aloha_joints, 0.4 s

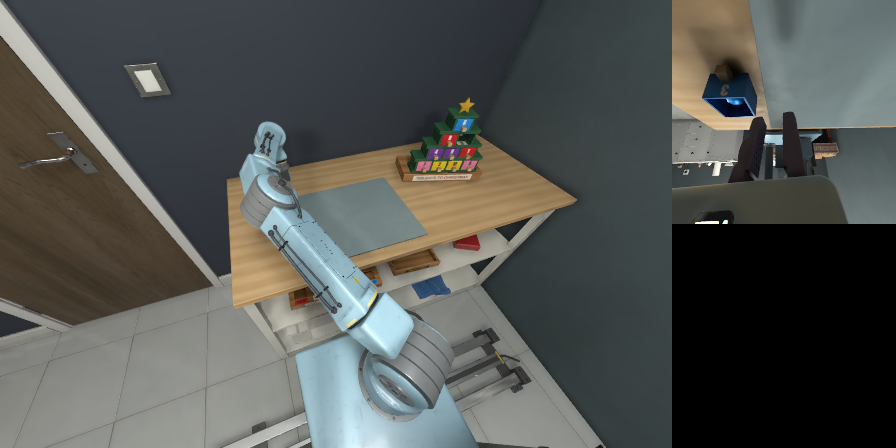R joints -32 67 -59 54 -4 133 103, 641 128 88, -43 -6 -90, 25 -97 -6, 21. Torso joints 440. Base. Camera 14 160 625, 63 -21 -75, -32 -95 0
[-0.567, 1.177, -1.036, 0.940, -0.071, 2.319, 1.795, 0.29, 0.440, 0.000, 0.000, 0.000]

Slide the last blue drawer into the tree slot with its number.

[-0.522, 1.250, -0.910, 0.672, -0.241, 2.594, 2.024, 0.28, 0.440, 0.000, 0.000, 0.000]
